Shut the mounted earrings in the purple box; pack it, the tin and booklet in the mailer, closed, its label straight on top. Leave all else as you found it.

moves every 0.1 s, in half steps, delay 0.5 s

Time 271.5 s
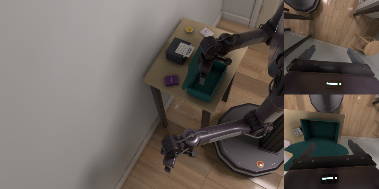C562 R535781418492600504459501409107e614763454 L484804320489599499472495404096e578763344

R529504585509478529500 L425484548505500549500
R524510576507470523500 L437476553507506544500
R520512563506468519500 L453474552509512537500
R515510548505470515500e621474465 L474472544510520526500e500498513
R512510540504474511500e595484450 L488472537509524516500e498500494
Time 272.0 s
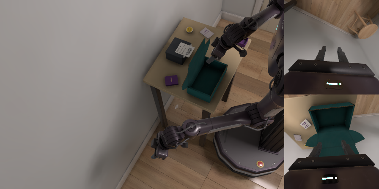C562 R544777438461591516450493414067e627757483 L464805328450586492490485402039e580763350

R512514540505476509500e568476469 L492474536508524512500e493500498
R515520554505470509500e548454506 L497468545512530511500e483496505
R521528573507458508500e536428541 L508458558514544506500e464494507
R526534576506458498500e508430560 L521448562513552502500
R528538569505470482500e471452563 L532448557512554498500
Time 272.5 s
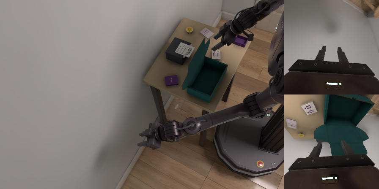C562 R549780457440580504480490403067e663740494 L450798343424565508481490402039e580762360

R523532547505488469500 L534454548511550496500
R513520515506506467500e425504548 L528460535509542495500e441488445
R510514497506516467500e416526532 L525464528507540496500e472500377
R512508490505520469500e409548511 L531468532510542497500e488494334
R510504484506522471500e401558499 L542470539511544496500e486474339
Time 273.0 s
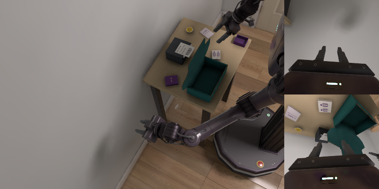C562 R555789475442581488513495401067e669725504 L454786358432558545445499417039e569760361

R506502479504518474500e390534509 L546468547513548496500e471454367
R502502485502514480500e397488532 L548468554516550497500e457442394
R504502499502510485500e426462538 L547468559516552499500e448436420
R506502505501506491500 L550470560517554501500e441432445
L554472559520552502500e436432468
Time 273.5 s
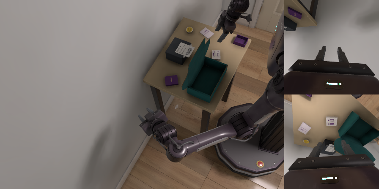C562 R558793476468595498498497400067e646732511 L461776369457555572417507445039e561757330

R506498498 L556474558520552502500e431432486
L553478555520550504500e428432504
L545486551520544504500e431438519
L540490548520538502500e435442533
L539492544518534503500e440446542
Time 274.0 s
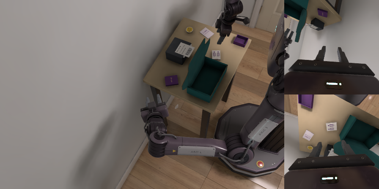C562 R558794474480598502490500401067e631728516 L474768385499542591401513493039e548740311

L540494542516532505500e443448553
L539496538516530504500e447448567
L532496530513524502500e457456564
L523498520509516501500e470468551
L513498509e485482532
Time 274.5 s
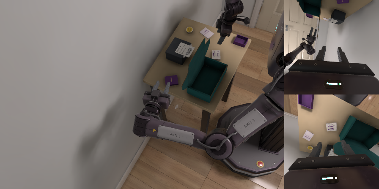C562 R558794474480598502490500400067e631728516 L485765398532526591405508531039e534727313

L509498501501502502500
hold
hold
hold
hold
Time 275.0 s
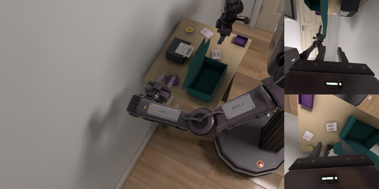C562 R558794474480598502490500400067e631728516 L492764407551517584414500552039e521714328

R500504500 L504502501
R502514499e496512501 L504512501e497512509
R504528499e495528504 L506526500e497530505
R502540499e496540501 L506540498e498538507
R502548499e501544497 L504548499e495536512
